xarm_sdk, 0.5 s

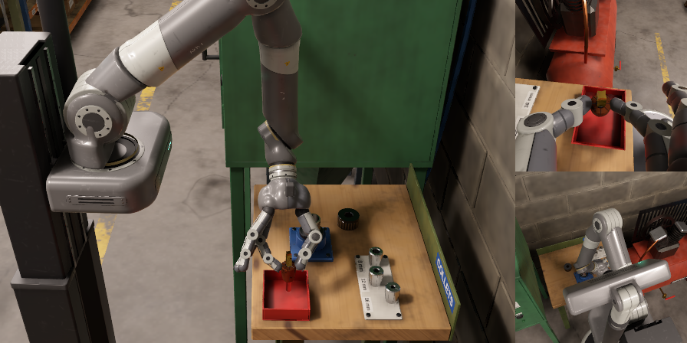R 431 -71 109, 8 -73 -68, -99 -10 -1, 25, tips 0 -26 175, 30 95 176, 0 22 177, -30 104 173. Camera 420 -1082 1028, -4 82 -56, 100 5 0
arm.set_servo_cartesian([430.7, -71.2, 109.2, -179.5, -47.0, -84.4])
arm.set_gripper_position(137)
arm.move_thumb(0.0, -25.6, 175.2)
arm.move_index(30.3, 95.0, 175.9)
arm.move_middle(0.0, 22.2, 176.9)
arm.move_ring(-30.3, 103.9, 172.9)

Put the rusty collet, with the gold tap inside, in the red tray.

arm.set_servo_cartesian([430.9, -70.1, 76.5, -179.5, -46.9, -84.3])
arm.set_gripper_position(56)
arm.move_thumb(0.0, -4.2, 166.7)
arm.move_index(30.3, 94.6, 176.1)
arm.move_middle(0.0, -9.4, 162.5)
arm.move_ring(-30.3, 107.7, 170.3)
